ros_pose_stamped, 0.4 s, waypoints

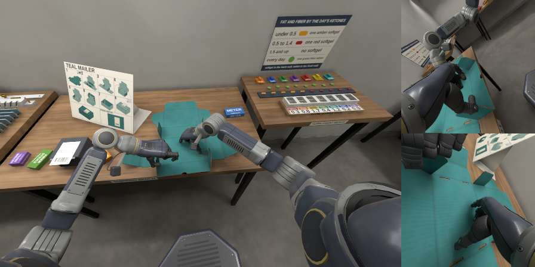R 529 -30 12, -1 -2 -100, 65 76 -2, 72, tips 16 -11 124, 13 110 122, 6 43 75, -10 40 66, -21 39 60. L 418 73 82, 0 -25 -97, 0 97 -25, 28, tips 19 -17 107, 16 -77 107, 6 -43 75, -10 -40 66, -22 -39 59. Base. Head -9 50. Camera 105 -12 622, 63 -10 -77, -16 -99 0
right_pose: {position: {x: 0.5293, y: -0.0301, z: 0.0118}, orientation: {x: -0.347, y: -0.938, z: 0.012, w: 0.002}}
right_gripper: {position: 0.0723}
right_thumb: {thumb_x: 0.0158, thumb_y: -0.0107, thumb_z: 0.1235}
right_index: {index_x: 0.0132, index_y: 0.1100, index_z: 0.1217}
right_middle: {middle_x: 0.0063, middle_y: 0.0432, middle_z: 0.0747}
right_ring: {ring_x: -0.0101, ring_y: 0.0397, ring_z: 0.0658}
right_little: {little_x: -0.0215, little_y: 0.0392, little_z: 0.0601}
left_pose: {position: {x: 0.4183, y: 0.0728, z: 0.0823}, orientation: {x: 0.002, y: -0.992, z: 0.127, w: 0.000}}
left_gripper: {position: 0.0282}
left_thumb: {thumb_x: 0.0191, thumb_y: -0.0170, thumb_z: 0.1065}
left_index: {index_x: 0.0160, index_y: -0.0771, index_z: 0.1072}
left_middle: {middle_x: 0.0063, middle_y: -0.0432, middle_z: 0.0747}
left_ring: {ring_x: -0.0100, ring_y: -0.0404, ring_z: 0.0663}
left_little: {little_x: -0.0217, little_y: -0.0387, little_z: 0.0594}
base: {forward: 0.0000, left: 0.0000, turn_left: 0.000}
head: {pan: -0.161, tilt: 0.876}

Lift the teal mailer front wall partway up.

right_pose: {position: {x: 0.5258, y: -0.0321, z: 0.0003}, orientation: {x: -0.340, y: -0.940, z: 0.022, w: 0.008}}
right_gripper: {position: 0.0731}
right_thumb: {thumb_x: 0.0148, thumb_y: -0.0135, thumb_z: 0.1226}
right_index: {index_x: 0.0183, index_y: 0.1054, index_z: 0.1244}
right_middle: {middle_x: 0.0063, middle_y: 0.0432, middle_z: 0.0745}
right_little: {little_x: -0.0212, little_y: 0.0392, little_z: 0.0602}
left_pose: {position: {x: 0.4668, y: 0.0712, z: 0.0811}, orientation: {x: 0.002, y: -0.992, z: 0.129, w: -0.001}}
left_gripper: {position: 0.0284}
left_thumb: {thumb_x: 0.0140, thumb_y: -0.0168, thumb_z: 0.1066}
left_index: {index_x: 0.0154, index_y: -0.0772, index_z: 0.1071}
left_middle: {middle_x: 0.0063, middle_y: -0.0432, middle_z: 0.0745}
left_ring: {ring_x: -0.0101, ring_y: -0.0405, ring_z: 0.0665}
left_little: {little_x: -0.0214, little_y: -0.0386, little_z: 0.0593}
base: {forward: -0.0005, left: 0.0002, turn_left: 0.000}
